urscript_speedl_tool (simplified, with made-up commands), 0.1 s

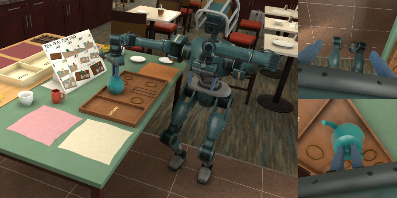R -139 688 1471, 1 100 0, -65 0 76, 16. L 320 621 1285, 0 100 0, -87 0 50, 110. Base. Camera 810, 4 49 87, 100 -8 0

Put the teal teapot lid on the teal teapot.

right: speedl(in_tool([0.000, 0.000, 0.000, 0.00, 0.00, 0.00]), a=5)
right: rq_move(161)
left: speedl(in_tool([0.000, 0.000, 0.000, 0.00, 0.00, 0.00]), a=5)
left: rq_move(0)
set_base([0.000, 0.000, 0.00])
